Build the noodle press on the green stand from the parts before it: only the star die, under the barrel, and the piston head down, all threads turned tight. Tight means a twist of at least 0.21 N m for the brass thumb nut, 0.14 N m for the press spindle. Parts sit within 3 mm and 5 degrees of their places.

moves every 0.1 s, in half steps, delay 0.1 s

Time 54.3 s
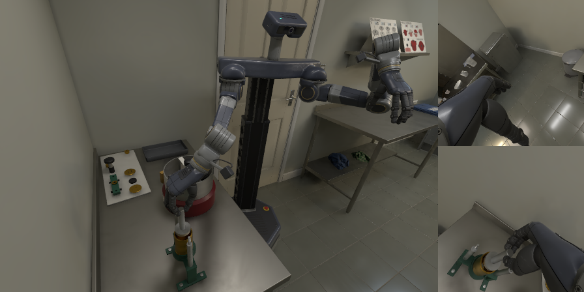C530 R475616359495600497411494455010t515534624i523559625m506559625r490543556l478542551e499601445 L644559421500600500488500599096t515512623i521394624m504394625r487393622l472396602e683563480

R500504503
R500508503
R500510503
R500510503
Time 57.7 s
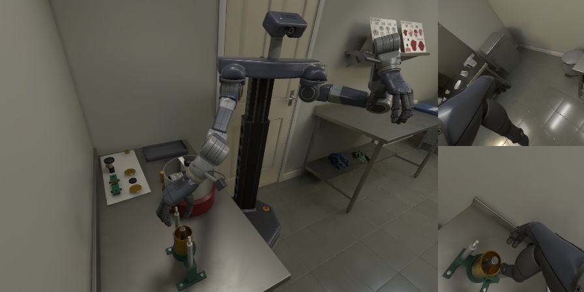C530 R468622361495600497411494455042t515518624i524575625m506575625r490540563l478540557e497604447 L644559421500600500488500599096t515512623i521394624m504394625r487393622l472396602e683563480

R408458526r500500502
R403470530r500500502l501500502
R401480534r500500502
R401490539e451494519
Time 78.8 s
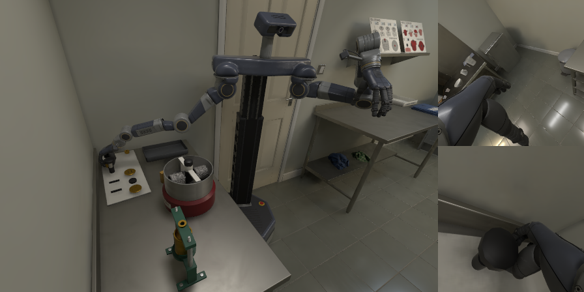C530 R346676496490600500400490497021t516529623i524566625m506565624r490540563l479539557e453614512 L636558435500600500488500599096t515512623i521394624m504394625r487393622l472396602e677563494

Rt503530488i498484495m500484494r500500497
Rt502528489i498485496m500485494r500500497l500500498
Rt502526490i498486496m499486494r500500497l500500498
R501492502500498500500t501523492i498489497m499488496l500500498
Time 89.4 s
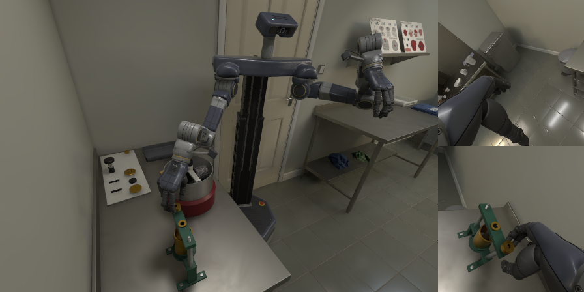C530 R464627378500600500456500410033t516524624i525575626m506570625r490540566l479539560e483613470 L637559435500600500488500599096t515512623i521394624m504394625r487393622l472396602e677563494

R505498452i499496500m500500501
R548500461i500499500
R564500468i500501500
R567496474m500501500
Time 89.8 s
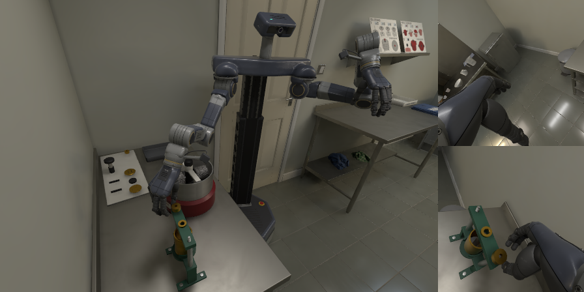C530 R465627370500600501455501410034t506519624i524568625m506569625r490540566l479539560e486607464 L636558435500600500488500599096t515512623i521394624m504394625r487393622l472396602e676563494

R558496507t512510500i500501500
R535500546t506508499
R493500555t501502500
R452498542t499500500
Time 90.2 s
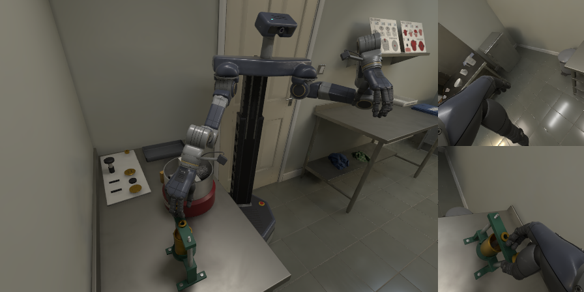C530 R476627373500600500456500410029t517525624i524569625m506569625r490540566l479539560e489613467 L637559435500600500488500599096t515512623i521394624m504394625r487393622l472396602e677563494

R429498537
R424500536m498490498
R434502505i498494499m498485496
R458500464i497488499m500495499
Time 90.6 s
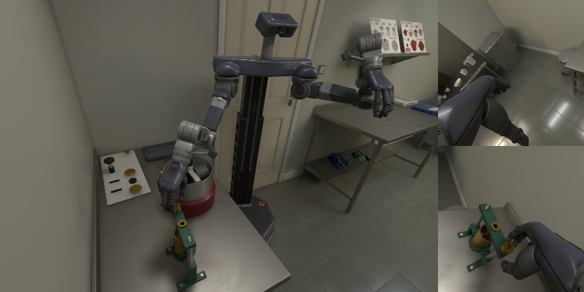C530 R464627378500600500456500410033t515525624i525575626m507570626r490540566l479539560e484613470 L637559435500600500488500599096t515512623i521394624m504394625r487393622l472396602e677563494

R505498452i499496500m499500500
R547500462i500499500m500502501
R564500468i500501500
R567498474
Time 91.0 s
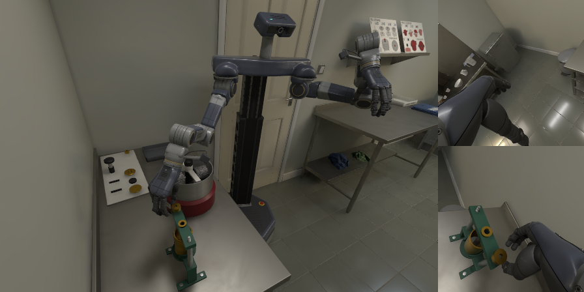C530 R465627370500600501455501410034t506520624i523568625m506569625r490540566l479539560e486607464 L636558435500600500488500599096t515512623i521394624m504394625r487393622l472396602e676563494

R558496507t513509500i500501500e514514504
R535498546t506508500e503538529
R493500555t501502500
R455498537t499500500
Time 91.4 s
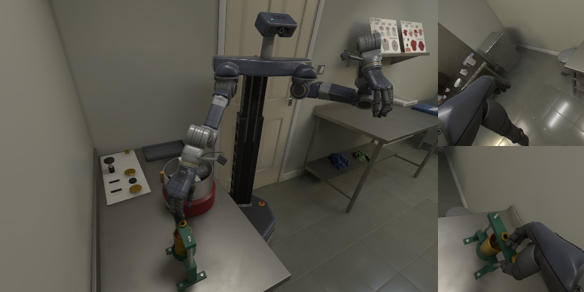C530 R476627373500600500456500410029t517525624i523569625m506569625r490540566l479539560e488613468 L637559435500600500488500599096t515512623i521394624m504394625r487393622l472396602e677563494

R448500509
R455500493t499499500
R478500492m498490497
hold
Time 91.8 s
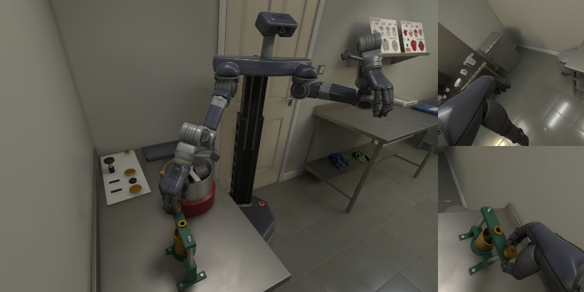C530 R468627373500600500456500410031t516524624i523570625m506570626r490540566l479539560e486611467 L637558435500600500488500599096t515512623i521394624m504394625r487393622l472396602e677563494

Rm500499500
Rm501501501
hold
Rm500501500
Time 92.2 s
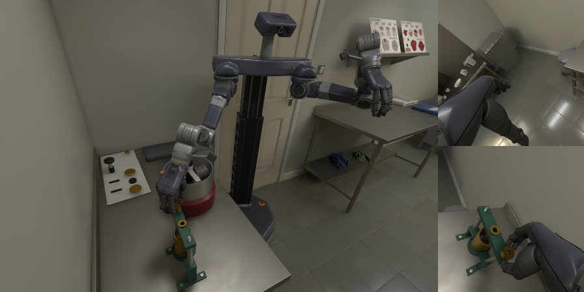C530 R468627373500600500456500410030t515524624i523569625m506568625r490540566l479539560e486611467 L637558435500600500488500599096t515512623i521394624m504394625r487393622l472396602e677563494

R498498501
hold
hold
hold
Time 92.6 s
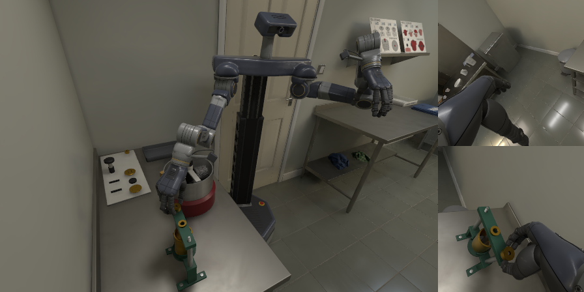C530 R468627373500600500456500410030t515524624i523569625m506569625r490540566l479539560e486610467 L637558435500600500488500599096t515512623i521394624m504394625r487393622l472396602e677563494

R494500489
R493500475
R515498467
R541498472t501508499
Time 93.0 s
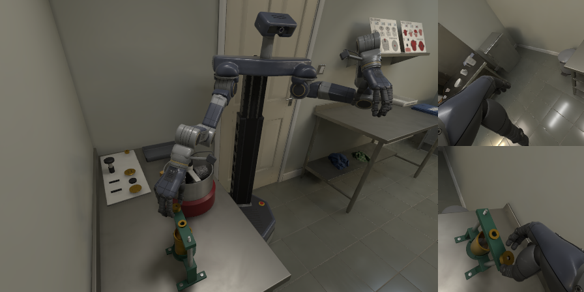C530 R468627370500600501456501410039t513516625i523569625m506569625r490540566l479539560e486608465 L637558436500600500488500599096t515512623i521394624m504394625r487393622l472396602e677563494

R548498508t502512499
R535500549t501505499
R494500556t500501500
R454496542t500499500
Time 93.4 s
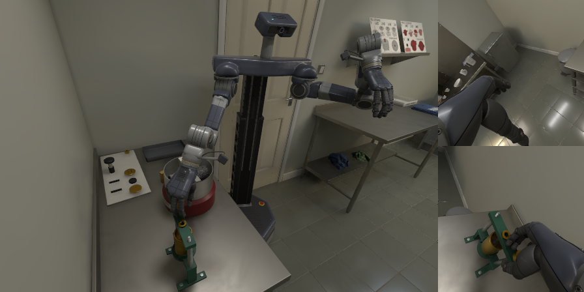C530 R476628373500600500456500410028t515526624i523569625m506569625r490540566l479539560e489611466 L637559435500600500488499599096t515512623i521394624m504394625r487393622l472396602e677563494

R432498537
R424502536t500499500m498490498
R433504503m498485497
R458500464i498488499m499495499
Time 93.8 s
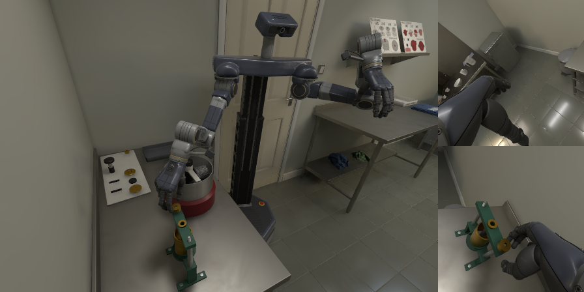C530 R464628378500600500456500410033t515525624i524575626m507570626r490540566l479539560e485614470 L637559435500600500488500599096t515512623i521394624m504394625r487393622l472396602e677563494

R506496454i500497499m499500500
R548500461m500502500
R563500467i500501500
R568498473
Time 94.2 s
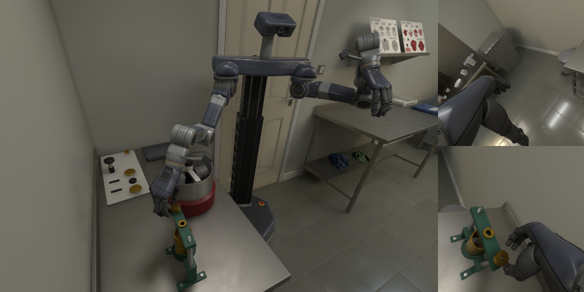C530 R467628369500600501456501410038t504516624i524569625m506569625r490540566l479539560e486607464 L636558435500600500488500599096t515512623i521394624m504394625r487393622l472396602e676563494

R560498508t513510500
R535500546t507509499
R492500553t501502500e487534531
R453496541
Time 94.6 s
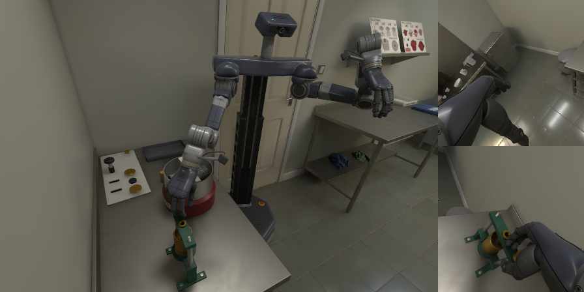C530 R476628374500600499456500410030t517525624i524569625m507570625r490540566l479539560e488613468 L637559435500600500488500599096t515512623i521394624m504394625r487393622l472396602e677563494

R431498538m500499500
R424500536m498491498
R436502503t499500500m498486497
R460500463i498489499m499496499
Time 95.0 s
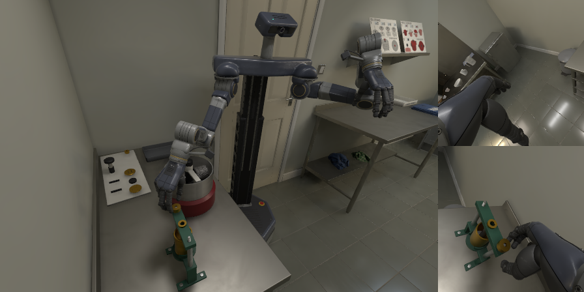C530 R464628378500600500456500410033t516525624i525574626m506570625r490540566l479539560e484614470 L637559435500600500488500599096t515512623i521394624m504394625r487393622l472396602e677563494

R505498452i500497499m500500501
R547500462m501502501
R563500470i500501500
R568496476t507502501
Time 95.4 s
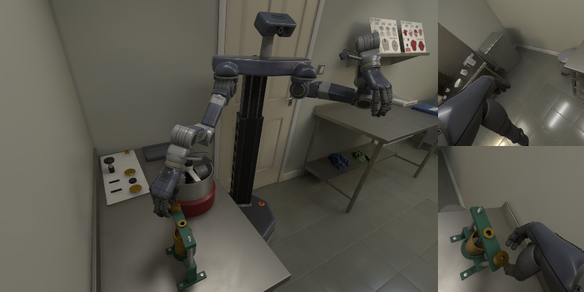C530 R467628369500600501455501410038t503516624i524568625m507569626r490540566l479539560e486607464 L636558435500600500488500599096t515512623i521394624m504394625r487393622l472396602e676563494

R560496508t514509501
R537500545t508510499
R493500552t502502499
R452498542t499500500
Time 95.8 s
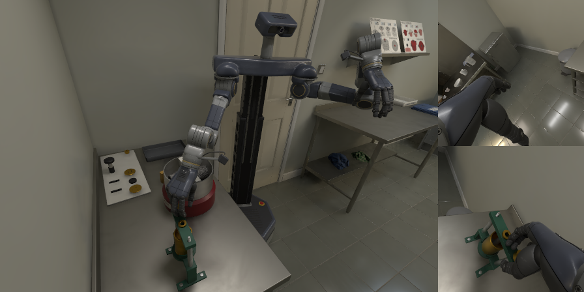C530 R476628374500600500456500410029t517526624i524569625m507570626r490540566l479539560e489613468 L637559435500600500488500599096t515512623i521394624m504394625r487393622l472396602e677563494

R432498537m499499499
R425500535m497491497
R436502503m497486496
R457500466i497488499m499495499
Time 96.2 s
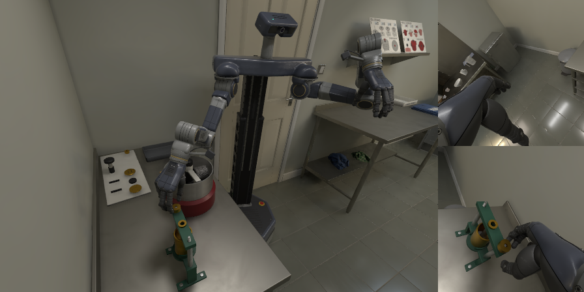C530 R464628378500600500456500410033t516524625i525575626m507571625r490540566l479539560e485614470 L637559435500600500488500599096t515512623i521394624m504394625r487393622l472396602e677563494

R505496455i499497500m500500501
R545500466
R546500496i500501500
R532498518
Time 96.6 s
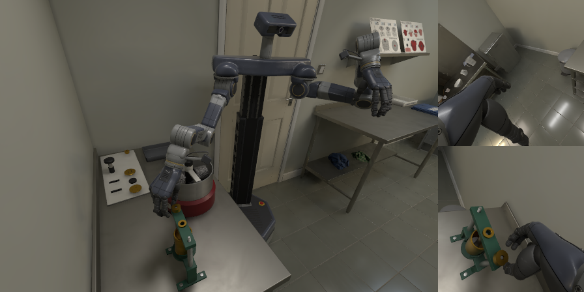C530 R465628371500600501456500410031t507523624i523569625m506569625r490540566l479539560e486609466 L636558435500600500488500599096t515512623i521394624m504394625r487393622l472396602e676563494

R519498518t510502500
Rt506502500
Rt501501500
Rt499500500
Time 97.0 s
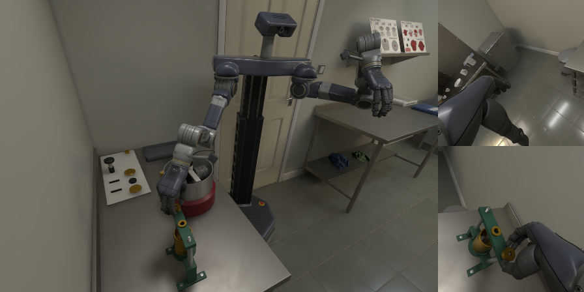C530 R469628373500600500456500410029t517525625i523569625m506569626r490540566l479539560e487611467 L637558435500600500488500599096t515512623i521394624m504394625r487393622l472396602e677563494

R498498504t498500500
hold
R500500503500494500500
R500502503500484500500
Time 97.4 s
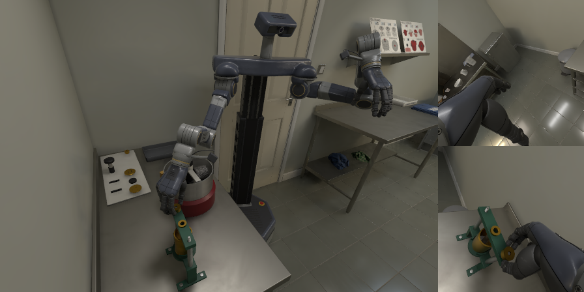C530 R468628373500600500457500410029t515525625i523569625m506569625r490540566l479539560e486611467 L637558435500600500488500599096t515512623i521394624m504394625r487393622l472396602e677563494

R498502504500476500500
R498502504500474500500
R497500503500480500500
hold
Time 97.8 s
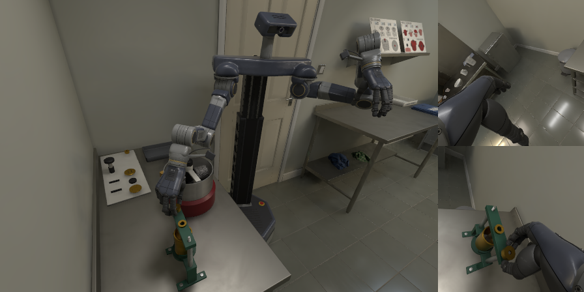C530 R468629373500600501473500404029t515525625i523569625m506569626r490540566l479539560e485611468 L637558435500600500488500599096t515512623i521394624m504394625r487393622l472396602e677563494

R501498502
hold
Rt500505500i500495500m500495500
hold
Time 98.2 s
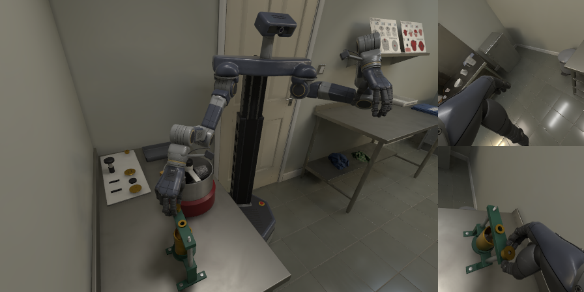C530 R468629373500600500474500403028t515525625i523568625m506568626r490540566l479539560e484611468 L637558435500600500488500599096t515512623i521394624m504394625r487393622l472396602e677563494

Rt500505500i500495500m500494500
Rt500507498i500496499m500497498
Rt502521493i499490497m500490496r500500498l500501498
Rt504534486i498483494m499485492r500500497l500500497
Rt504537483i497481493m499483492r500500497l501500497
R500498503i497481493m499482492r500500497l501500497
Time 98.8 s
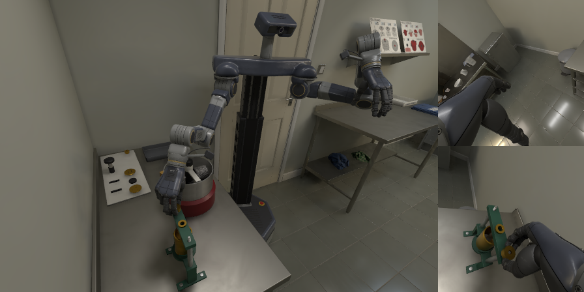C530 R468629373500600501474501403020t515529624i524565625m506564625r490540563l479539557e484611468 L637558435500600500488500599096t515512623i521394624m504394625r487393622l472396602e677563494

R500498503500510500500t504536484r500500497
R498498501500528500500r500500497l500500498e503498497
R498498501500540500500r500500497l500500498
R498498501500546500500
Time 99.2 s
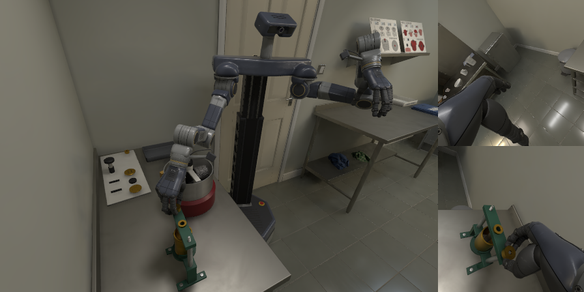C530 R468629373500600500461500408020t513530624i525565625m505564625r490540560l479539555e485611468 L637558435500600500488500599096t515512623i521394624m504394625r487393622l472396602e677563494

R497498503498546501500t508536484r500501497l500501498
R497498503498546501500
R495498504500546500500t512535484l500501498
R495498504500542500500t513535485i496484494r499501499l500501499
